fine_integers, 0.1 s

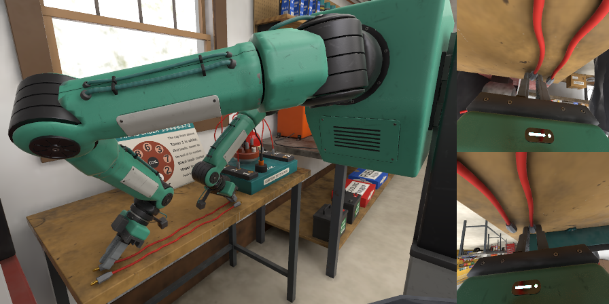R 517 -14 18, 9 -70 -70, 99 14 -1, 15. L 516 466 19, 11 70 -70, -99 14 -1, 14. Base. Camera -88 652 446, 66 -71 -26, -74 -67 -3
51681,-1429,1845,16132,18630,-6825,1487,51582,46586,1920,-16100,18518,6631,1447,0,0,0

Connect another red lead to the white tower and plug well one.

51670,-1441,1829,16130,18639,-6802,0,51547,46605,1886,-16097,18525,6635,30,4,1,-1
